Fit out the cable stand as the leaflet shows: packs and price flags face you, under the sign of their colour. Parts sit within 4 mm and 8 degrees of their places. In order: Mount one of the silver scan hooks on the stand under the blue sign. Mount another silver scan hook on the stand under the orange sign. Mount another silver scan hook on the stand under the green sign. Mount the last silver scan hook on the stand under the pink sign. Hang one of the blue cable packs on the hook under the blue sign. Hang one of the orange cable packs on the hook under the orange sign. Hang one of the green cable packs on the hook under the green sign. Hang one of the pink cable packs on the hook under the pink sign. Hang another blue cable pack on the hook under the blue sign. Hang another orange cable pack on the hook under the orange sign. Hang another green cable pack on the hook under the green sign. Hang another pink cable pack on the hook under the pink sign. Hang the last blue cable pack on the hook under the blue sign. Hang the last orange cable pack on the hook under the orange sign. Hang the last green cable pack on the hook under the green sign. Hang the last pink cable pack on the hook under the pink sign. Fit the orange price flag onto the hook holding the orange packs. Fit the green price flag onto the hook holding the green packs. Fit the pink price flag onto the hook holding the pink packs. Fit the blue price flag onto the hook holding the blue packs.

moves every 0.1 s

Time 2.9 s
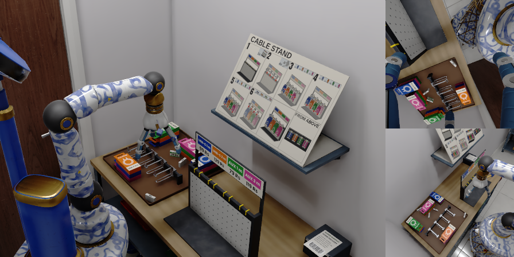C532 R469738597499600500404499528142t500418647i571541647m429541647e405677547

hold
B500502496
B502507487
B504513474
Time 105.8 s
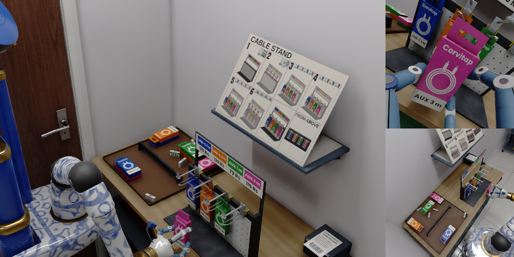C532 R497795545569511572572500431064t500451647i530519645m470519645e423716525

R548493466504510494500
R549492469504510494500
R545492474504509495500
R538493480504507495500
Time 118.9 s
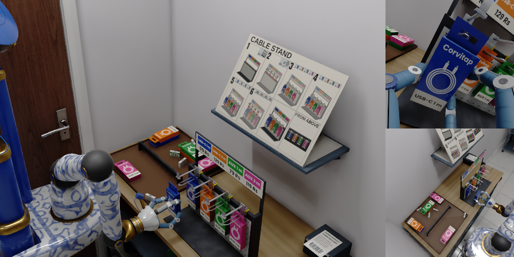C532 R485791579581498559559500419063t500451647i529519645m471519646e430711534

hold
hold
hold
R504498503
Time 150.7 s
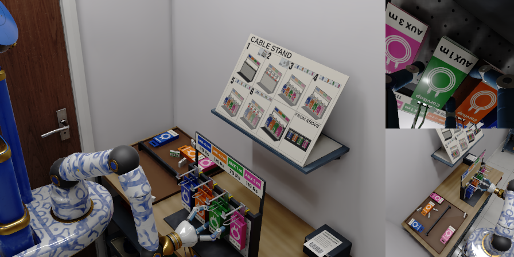C532 R518792560580500560440500580079t500445647i538523646m463523646e448717548

Rt500497500m490504501
Rt500502500m496501500
Rt500504500
R492500494t500505500i501500500
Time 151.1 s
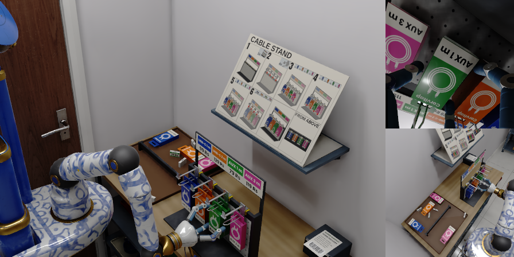C532 R518792560580500560440500580087t500446647i543526647m456525647e448717548

R480499485t500501500i503501500m497501500
R475485481497498498500t500497500i505502500m495503500
R478466483493495494500
R483452488489494492500e480470510
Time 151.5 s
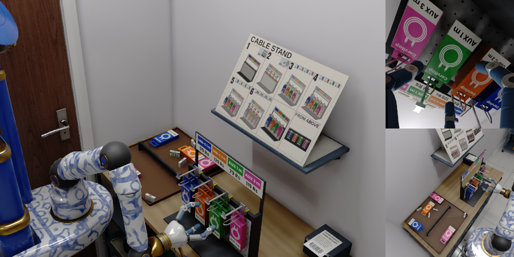C532 R508782552578500563437509578094t500445647i547527647m452528647e442712545

R487444492488493490500
R489441497487492490500
R489441500486491490500
R488442505485490489500
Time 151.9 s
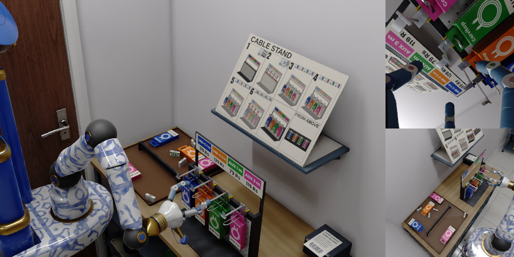C532 R503757551570503571432534565096t500444647i548528647m451528647e431697553

R487444510484490489500
R486446516483489490500
R485448523482488490500
R485452531481487490500
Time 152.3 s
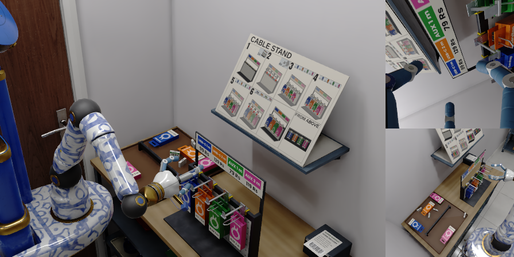C532 R496734560559514580430559541096t500444647i548528647m451528647e419685564

R484456537479485490500
R485462543478484490500
R486469549478483490500
R487476553478482491500
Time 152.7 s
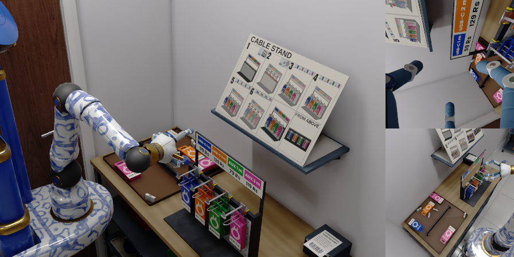C532 R489719580542534584436576501096t500444647i548528647m451528647e404678577

R488482555478482492500
R490489557477482491500
R491495559477481491500
R494502559477480492500
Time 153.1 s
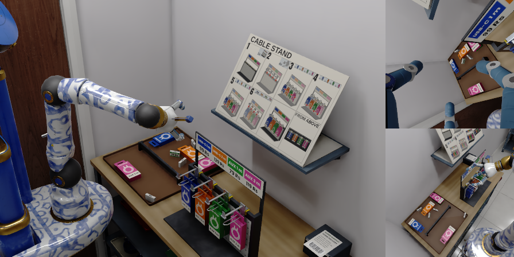C532 R484716606524559577452576457096t500444647i548528647m451528647e393676585

R498508558478480492500
R502516556479480492500
R505523553479479492500
R510531549480480493500
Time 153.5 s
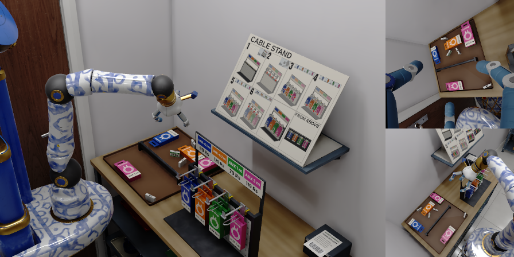C532 R485725629510580559480560423096t500444647i548528647m451528647e396676588

R514536544482481493500
R517541538484481494500
R520545533485482495500
R522548529486483495500
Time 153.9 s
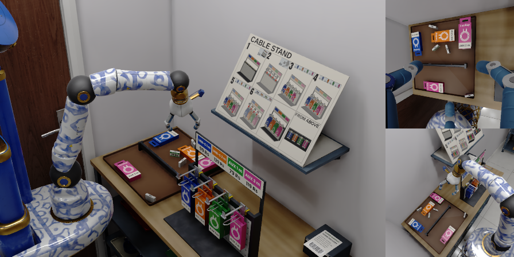C532 R492744645503592540510540409096t500444647i548528647m451528647e412679592

R522550526487483495500
R522551523487484496500
R523552520488485497500
R524553518489486497500
